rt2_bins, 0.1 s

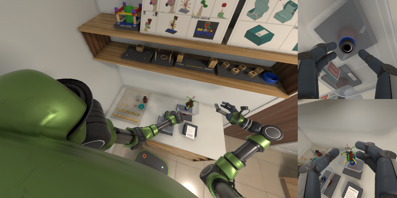R 602 -223 496, 72 61 -34, 61 -79 -12, 32, tips 0 -25 145, 12 24 147, -12 24 147. L 488 47 145, 1 -1 -100, 45 89 0, 44, tips 0 31 145, 12 -30 147, -12 -30 147. Base. Camera 96 32 1060, 48 26 -83, 48 -88 0

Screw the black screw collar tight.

0 128 128 128 128 128 128 189 128 128 128 128 128 128 128 128 128 128 128 128 128 128 129 167 128 128 128 128 128 128 128 128 128 128 128 128
